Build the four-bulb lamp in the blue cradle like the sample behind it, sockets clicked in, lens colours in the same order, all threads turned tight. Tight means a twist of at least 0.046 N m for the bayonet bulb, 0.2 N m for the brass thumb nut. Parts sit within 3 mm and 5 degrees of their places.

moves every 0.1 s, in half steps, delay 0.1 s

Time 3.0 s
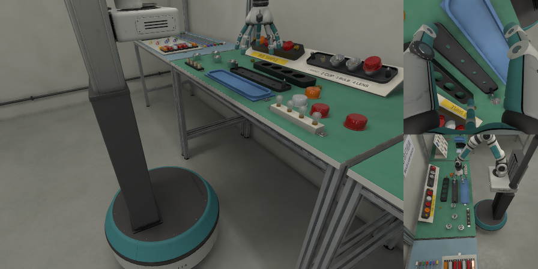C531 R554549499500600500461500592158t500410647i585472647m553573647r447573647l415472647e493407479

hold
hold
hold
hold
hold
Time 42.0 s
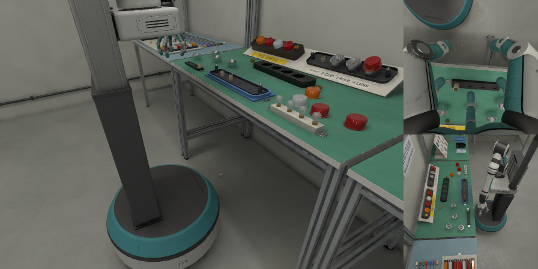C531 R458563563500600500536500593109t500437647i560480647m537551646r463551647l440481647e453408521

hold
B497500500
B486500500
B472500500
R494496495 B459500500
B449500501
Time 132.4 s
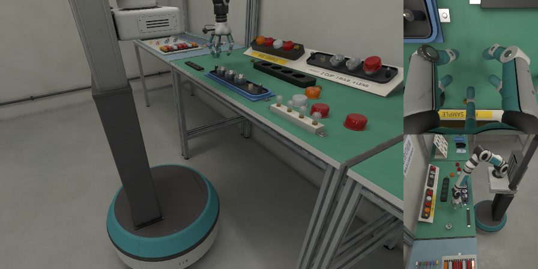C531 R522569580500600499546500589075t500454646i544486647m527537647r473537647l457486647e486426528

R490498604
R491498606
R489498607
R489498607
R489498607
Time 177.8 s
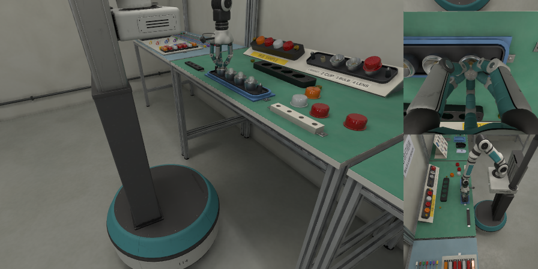C531 R520573529500600500546500589019t500483646i517495647m511515646r489514646l483494646e493415508

R499508496502544499500t500506497i491501496m495494497l506504497
R499502498500584500500
R499502498500600500500
R500502497500604500500
R500502497500604500500
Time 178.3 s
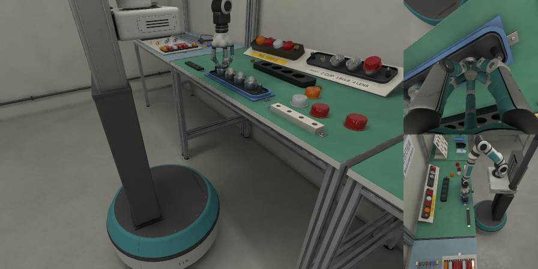C531 R520574529500600500593500536019t500483646i517494646m511515646r490514646l483495646e494415508

R499502496500604500500
R499502496500604500500
R499502496500606500500i492503496m494495497l506502497
R498502497500606500500
R498502497500604500500
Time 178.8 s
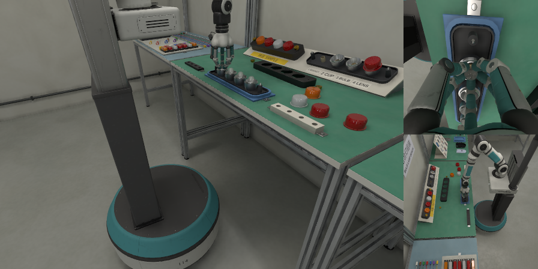C531 R520574529500600500587500450019t500483646i516494646m512514646r490515646l483495646e494415508

R499502496500580500500
R499502496500540500500i494506496m490498496r501489496l506499498
Ri496508497r499488496l507497498
Ri497510497l508496497
hold
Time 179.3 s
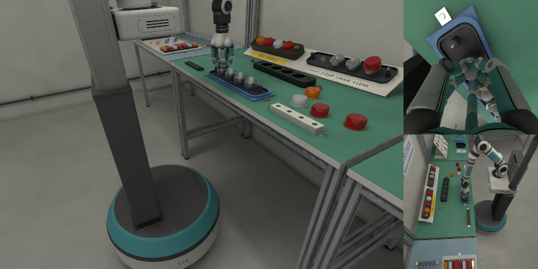C531 R520575529500600500555500417019t500483646i515492646m510514646r493516646l483497646e494416508

R498500497t500503498i498504498m497498498r500494498l504498498
R498498497t500501500i499499500m501500500r501500500l500501500
Rt500499500i500499500r500501500l499500500
Rm501500500r499501500l499500500
R498490497t500499500i501500500m501501500r498501500l499500500
R498472497t500498500l498500500
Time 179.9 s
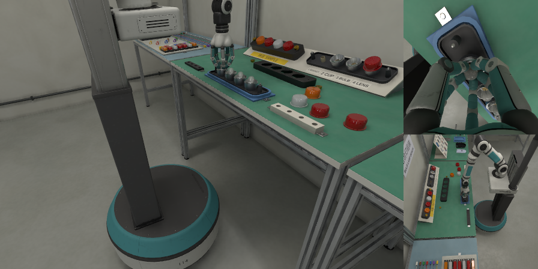C531 R520574529500600500555500417023t500481647i516490647m512515646r493518646l481497646e494415508

R505458491500498500500t500495500i505499500m503504500r496504500l495498500
R516456478500492500500t500491500i509499500m505507500r493505500l492496500
R531466456500484500500t500489500i512499500m506510500r491507500l490494500
R549478432500474500500t500489500i513499500m507510500r490508500l489494500
R559488416500466500500t500489500i512498500m507510500r491509500l489495500
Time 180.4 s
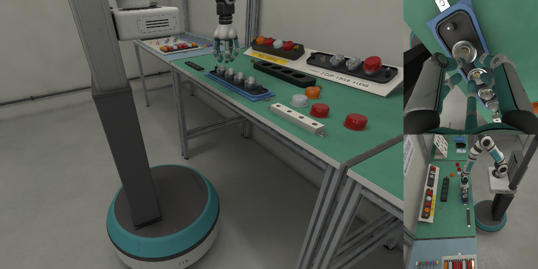C531 R527565519500600500565500424045t500469647i528490646m518524646r484525646l471491646e491409498

R563496411500464500500t500489500i512497500m507510500r492509500l489496500
R563500411500464500500t500490500i511497500m506509500r493509500l490496500
R565500411499464498500
R564498410499464498500
R564498410499464498500
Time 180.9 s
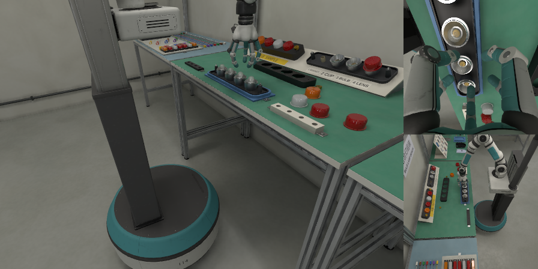C531 R543564498500600500585500447071t500456647i541486646m526535646r475536646l459487646e498410486

R564498410499462498500
R565498411499462498500
R563500411499464498500
R564500410499464498500
R564498413498464501500
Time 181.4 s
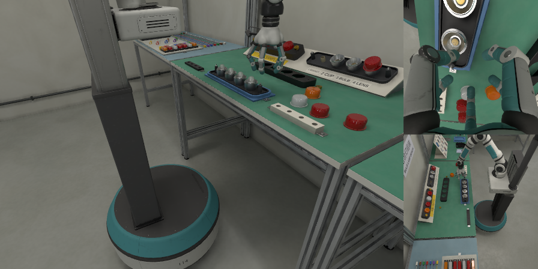C531 R561564473500600501598500480073t500456647i542486646m526536646r474536646l458486646e506415473

R564498413498464501500
R564506413499464498500
R562516414499464498500
R554528426499468498500
R540542444499472498500
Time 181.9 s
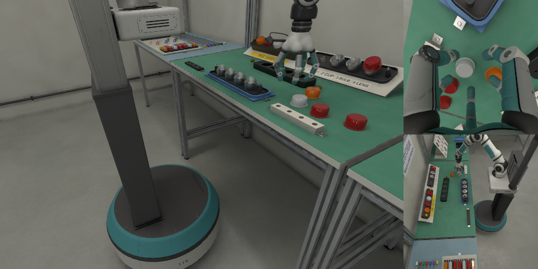C531 R580568447499600500599501517073t500456647i542486646m526536646r474536646l458486646e516427458

R523546467499480498500
R509540485499490498500
R500526497
hold
hold
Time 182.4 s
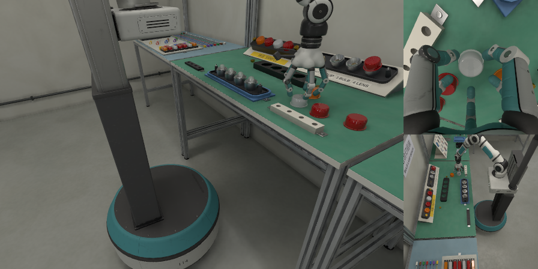C531 R584577442500600500596500527073t500456647i542486646m526536646r474536646l458486646e521435455

hold
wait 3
R498498501
R497498502
hold
hold
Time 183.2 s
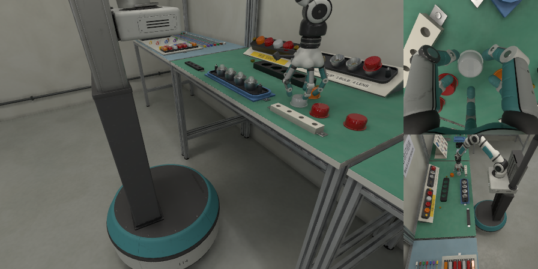C531 R583577443500600500596500526073t500456647i542486646m526536646r474536646l458486646e521435455

hold
R499514498t500503500i497501500m499498500r501498500l502501500
R499528498t500507500i494502500m497495500r503495500l505502500
R497528500t500510500i491503500m495493500r505492500l509503500
R497520500t500511500i490504500m494491500r506491500l510503500
R497512500t500505500i491503500m494492500r506492500l510503500
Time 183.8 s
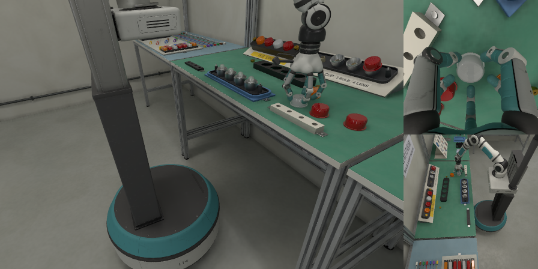C531 R583582442500600500596500526062t500462647i537488646m524532646r477532646l462488646e523438455

Rt500505500i496501500m497497500r502497500l504501500
Rt500501500i499500500m500501500r500499500l499500500
R498494501500498500500t500505498i495502498m497497498r503496498l504502498
R497476502500496500500t500508497i490503496m494492496r506492496l509503496
R494454505500492500500t500509496i488504495m493489495r508489495l512504495
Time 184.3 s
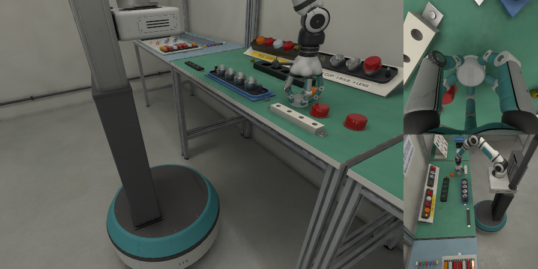C531 R583583443500600500596500527051t500469647i531490647m520528646r480527646l469490646e523437455

R482436516500484500500l511503496
R470428533500476500500
R455436550500472500500
R442452562500470500500l510503497
R435468570501468502500
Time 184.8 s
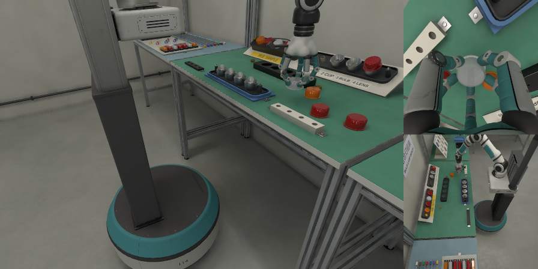C531 R576566451500600499589500546049t500469646i530490646m520527646r480527646l470490646e512421462

R434478574501468502500
R432488575500470500500
R431494574500470500500
R431498574501468502500
R431498574501468502500
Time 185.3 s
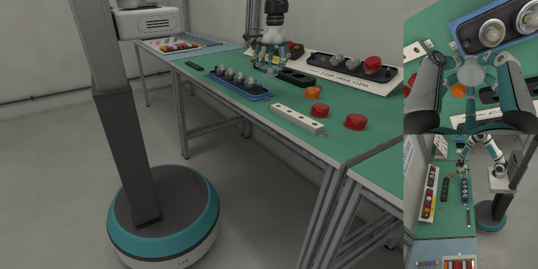C531 R559562470501600499573500568049t500469646i530490646m520527646r480527646l470490646e505413470

R432498575501470502500
R434500574500470500500
R441506564500474500500
R451512551503480500500
R470518530503488500500
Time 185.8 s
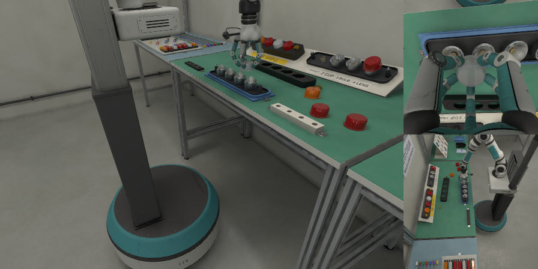C531 R540563492501600499549501587049t500469646i530490646m520527646r480527646l470490646e497409483

R487520513
R494514502
hold
hold
Ri489505496r508491496l510504496
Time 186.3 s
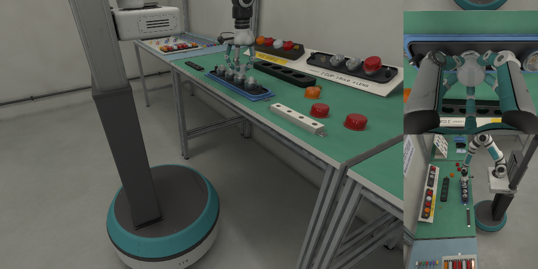C531 R537567495500600500546500589049t500469646i530490646m520527646r480527646l470490646e499410485

R499498498
hold
hold
hold
R499498496
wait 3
R498516497
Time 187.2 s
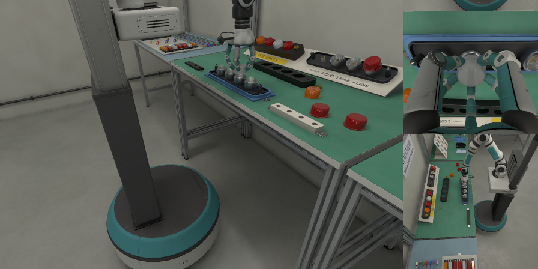C531 R537567495500600500546500589049t500469646i530490646m520527646r481527646l470491646e499410484

R496532498
R498528497
R499516498
R499506498
Ri489505495m495490496l510503496
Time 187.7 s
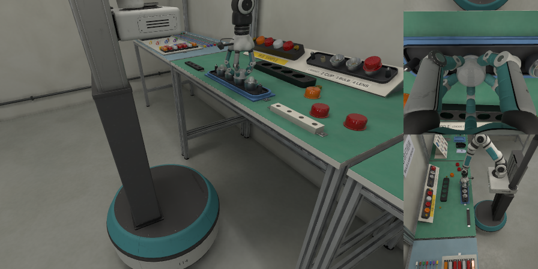C531 R537573495500600500546500589049t500469646i530490646m520527646r481527646l470491646e504414486

hold
R499502498
Rt500506498i492504497m496492498r506492497l508502497
Rt500502499i497501499m498497499r502497499l503501499
R499500498t500499500i500500501m500501500r499500500l499500500
Ri501500500r499501500
Rt500499500m500501500l499500500
Rm501501500r500501500l499500500
R498496497t500497500i503499500m502502500r498503500l497499500
R498480497t500492500i507498500m504505500r496505500l494498500
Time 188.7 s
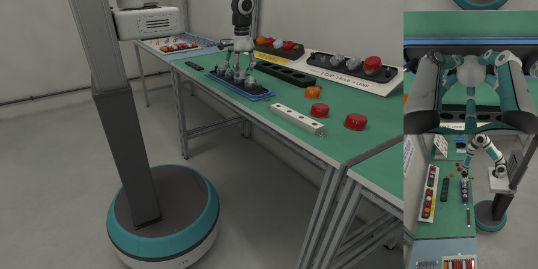C531 R537573495500600500546500589054t500467646i532490646m521529646r480529646l468490646e504414486

R499464496t500489500i510497500m506508500r494507500l491497500
R507458487r496505500
R519460473i504498500m502503500
R539470449
R555482427
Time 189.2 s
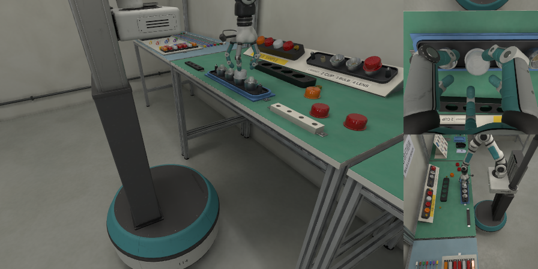C531 R542563488501600500546500589073t500456646i542486646m527536646r474536646l459487646e498409480

R562494417
R564498413
R565498411
R564498413
R564498415
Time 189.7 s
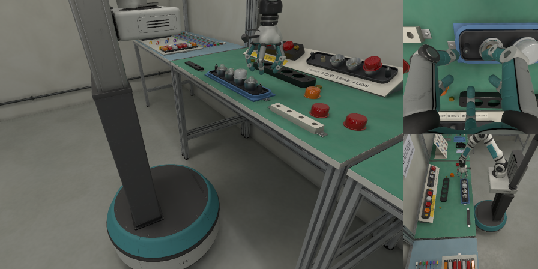C531 R560562465500600501546500589073t500456646i542486646m527536646r474536646l458487646e505414467

R565498414
R564500413
R562500414
R564500415
R565504417
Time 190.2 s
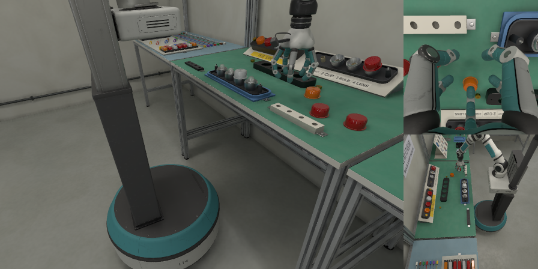C531 R576563443500600500546500589073t500456646i542486646m527536646r474536646l458487646e511421458

R563516418
R557528423
R543542441
R528552461
R512546480
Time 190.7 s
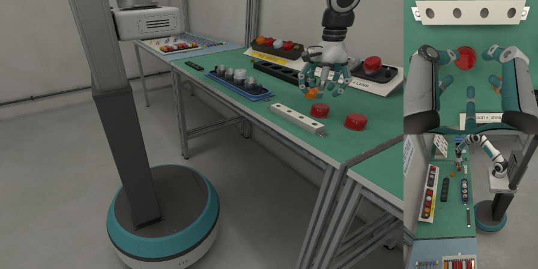C531 R592572422500600500546500589073t500456646i542486646m527536646r474536646l458487646e521440446

R504534495
R498516501
hold
hold
hold
R498498501
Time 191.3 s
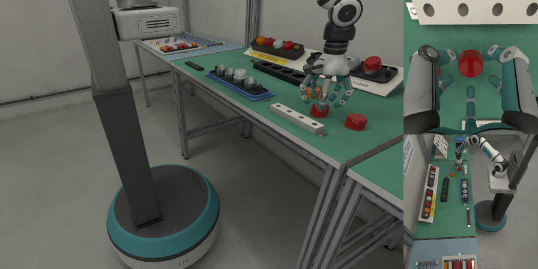C531 R593577422500600500546500589073t500456646i542486646m527536646r474536646l458487646e523443445

hold
R498498504
hold
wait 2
R496512498t500503500i497501500m498498500r502498500l502500500
R496526495t500506500i494502500m496495500r504495500l506501500
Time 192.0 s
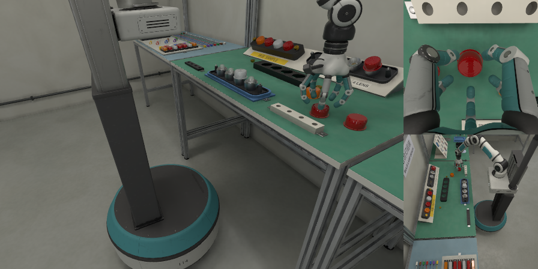C531 R593577422500600500546500589073t500456646i542486646m526536646r474536646l458487646e523444445

R498528497t500509500i491503500m495493500r506492500l509503500
R497520500t500510500i490504500m494491500r506491500l510503500
R498510501i497501500r504495500l506502500
Rt500503499i495502499m497496499r503496499l504501499
Rt500505498i491503497m495494497r505493497l507503497
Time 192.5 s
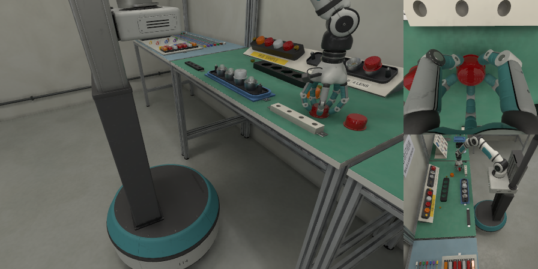C531 R593583421500600500546500589052t500467646i532490647m520528646r480527647l468490646e525448444

R496494501t500507497i488504495m494492496r507490495l510503496
R495474504
R492452506i490503496
R482434519500504500500r506491496
R468426537500506500500
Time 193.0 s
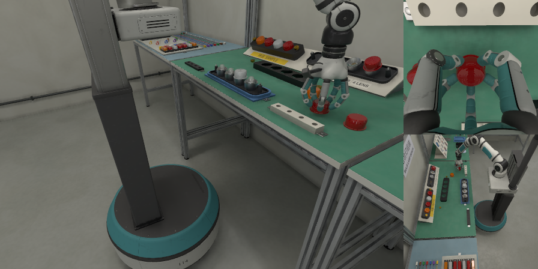C531 R591577422500600500547500588049t500468646i531490646m519526645r481526646l469490645e522440446

R453434557500508500500
R441450568501508502500
R435468576501508502500
R432480578500508500500
R430490579500508500500
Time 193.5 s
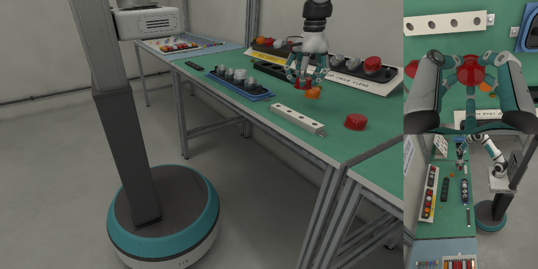C531 R579564438500600500553500585049t500468646i531490646m519526645r481526646l469490645e513424454

R431496581501508502500
R431498581501506502500
R430498579501506502500
R432498578501508502500
R433500577500508500500
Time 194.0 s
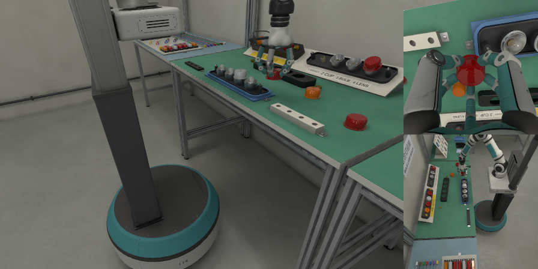C531 R558562462500600500559500581049t500468646i531490646m519526645r481526646l469490645e504413467

R440504569500506500500
R448510558501506502500
R467518536
R485522517
R495514504
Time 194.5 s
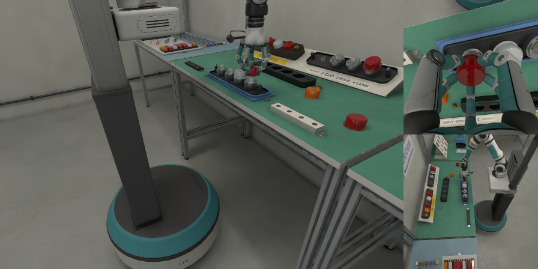C531 R545566478500600499563501577049t500468646i531490646m519526645r481526646l469490645e502411475

hold
hold
hold
hold
Ri490502496m496493497l509504496
hold
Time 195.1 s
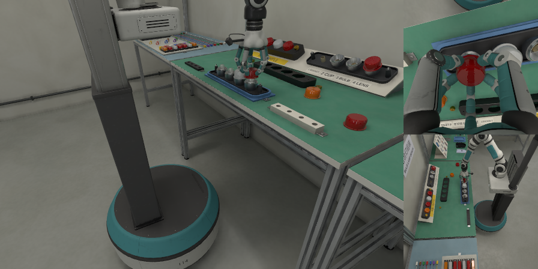C531 R545567478500600500563500577049t500468646i531490646m519526645r481526646l469490645e503412475

R499500496
hold
R499498498
hold
hold
R499516498
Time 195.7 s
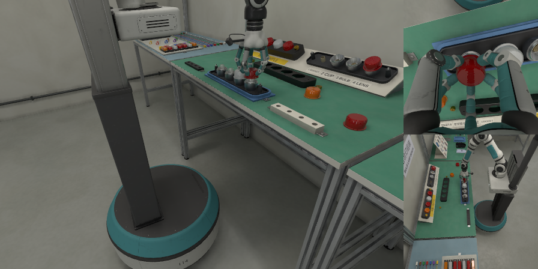C531 R545567478500600500563500577049t500468646i531489646m520526645r481526646l469490645e503412475

R500530500
R500528500
R500516500
R497506500i490504496m495494497r505491496l509503497
hold
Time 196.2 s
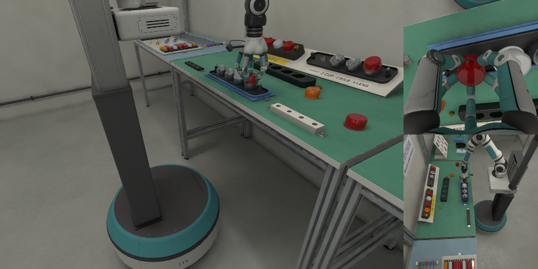C531 R546573478499600500563500578049t500468646i531489646m520526645r481526646l469490645e507416475

hold
R499500498
Rt500505498i492502497m496495498r504493497l507503497
Rt500502499i497501499m499498499r501498499l502501499
R499498498t500499500i501500500m501500500r500501500l499500500
hold
Rt500499500i501500500m500501500r500501500
Rt500499500i501500500m500501500r499500500l499500500
